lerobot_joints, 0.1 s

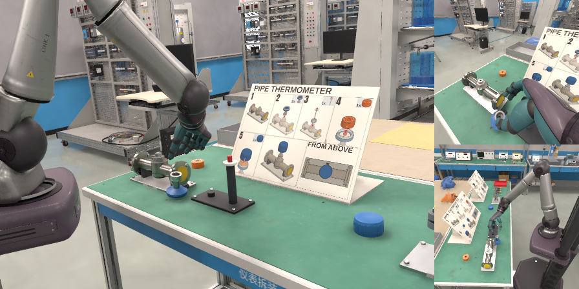R joints 19 25 17 117 59 51 -79, 420 143 935, -38 41 -83, 73 68 1, 50, tips 15 15 125, 23 79 126, 6 79 126, -10 40 66, -22 39 60. Torso joints 632. Base. Camera 190 -858 1214, 31 92 -26, 94 -34 -8
{"j1.pos": 18.9, "j2.pos": 24.6, "j3.pos": 16.8, "j4.pos": 116.8, "j5.pos": 58.8, "j6.pos": 50.8, "j7.pos": -79.1, "grip.pos": 52, "thumb_x.pos": 15.1, "thumb_y.pos": 14.6, "thumb_z.pos": 124.8, "index_x.pos": 23.4, "index_y.pos": 79.3, "index_z.pos": 125.9, "middle_x.pos": 6.0, "middle_y.pos": 79.3, "middle_z.pos": 125.6, "ring_x.pos": -9.6, "ring_y.pos": 39.9, "ring_z.pos": 66.0, "little_x.pos": -21.7, "little_y.pos": 38.7, "little_z.pos": 59.7, "t1.pos": 632.0, "forward.pos": 0.0, "left.pos": 0.0, "turn_left.pos": 0.0}

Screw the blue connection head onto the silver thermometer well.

{"j1.pos": 27.7, "j2.pos": 28.7, "j3.pos": 16.8, "j4.pos": 125.2, "j5.pos": 76.1, "j6.pos": 50.5, "j7.pos": -85.4, "grip.pos": 52, "thumb_x.pos": 15.2, "thumb_y.pos": 14.4, "thumb_z.pos": 124.8, "index_x.pos": 23.4, "index_y.pos": 79.4, "index_z.pos": 125.9, "middle_x.pos": 5.9, "middle_y.pos": 79.4, "middle_z.pos": 125.6, "ring_x.pos": -9.6, "ring_y.pos": 39.8, "ring_z.pos": 65.9, "little_x.pos": -21.4, "little_y.pos": 39.2, "little_z.pos": 59.4, "t1.pos": 632.0, "forward.pos": -0.1, "left.pos": 0.1, "turn_left.pos": 0.0}
